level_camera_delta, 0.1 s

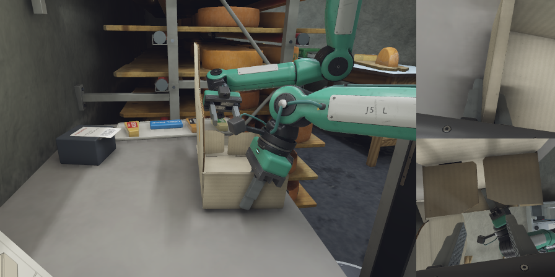R 55 233 746, 10 37 -92, 99 8 14, 54. L 80 316 475, -37 93 -4, -8 1 100, 9. Base. Camera 337, 0 36 93, 100 -1 0

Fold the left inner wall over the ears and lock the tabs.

R494501530506482525496 L501502492499499500491 B500500500
